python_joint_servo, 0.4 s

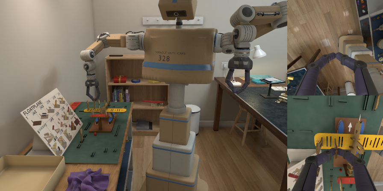R joints 87 119 -113 114 -67 -7 -25, 79 -568 170, -1 4 -100, -31 95 4, 0, tips 0 -5 145, 0 9 145. L joints 131 45 -115 114 -83 27 -116, 347 320 393, 0 0 -100, 0 -100 0, 0, tips 0 9 145, 0 -5 146. Torso joints 611. Base. Camera 1321 240 667, -90 -32 -31, -33 94 -1
right.servo_j([1.522, 2.079, -1.967, 1.989, -1.164, -0.117, -0.436])
right.gripper.move(0.000)
right.move_thumb(0.000, -0.005, 0.145)
right.move_index(0.000, 0.009, 0.145)
left.servo_j([2.281, 0.789, -2.014, 1.995, -1.452, 0.471, -2.019])
left.gripper.move(0.000)
left.move_thumb(0.000, 0.009, 0.145)
left.move_index(0.000, -0.005, 0.146)
torso.move(0.611)
base.move(0.000, 0.000, 0.000)

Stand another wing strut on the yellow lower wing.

right.servo_j([1.522, 2.076, -1.966, 1.995, -1.166, -0.119, -0.428])
right.move_thumb(0.000, 0.021, 0.126)
right.move_index(0.000, -0.031, 0.115)
left.servo_j([2.281, 0.789, -2.014, 1.994, -1.452, 0.471, -2.019])
left.move_thumb(0.000, 0.006, 0.144)
left.move_index(0.000, -0.001, 0.144)
